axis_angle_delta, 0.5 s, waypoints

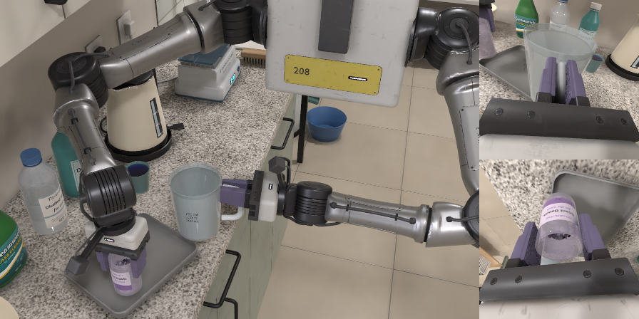R 574 -284 123, 0 0 -100, 0 -100 0, 51. L 366 -153 153, 16 -98 6, -99 -16 0, 12. Base. Camera 1156 115 879, -76 -23 -61, -29 96 -1

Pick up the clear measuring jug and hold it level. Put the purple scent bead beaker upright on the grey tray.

right position: -0.8 -1.8 -1.8; gripper: 4.6
left position: -0.1 -0.1 0.3; rotation: -0.99 -0.13 -0.02 1.1; gripper: 0.0
